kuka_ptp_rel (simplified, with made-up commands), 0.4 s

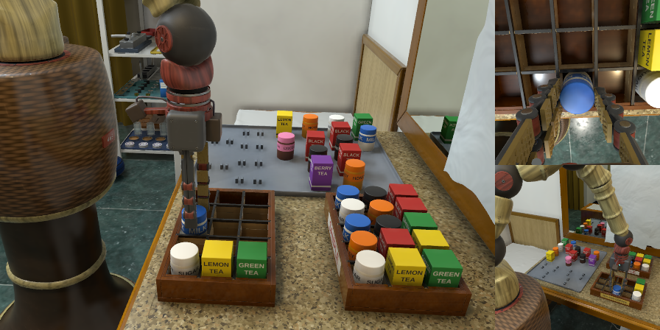R joints 33 24 39 88 1 29 -40, 487 -300 80, -1 1 -100, 10 -100 -1, 39. Torso joints 266. Base. Camera 658 -889 459, -12 89 -44, 99 15 2

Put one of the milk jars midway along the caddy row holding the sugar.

PTP_REL {A1 -0.05, A2 0.61, A3 0.16, A4 -0.35, A5 -0.04, A6 -0.38, A7 0.11}
GRIP(54.6)
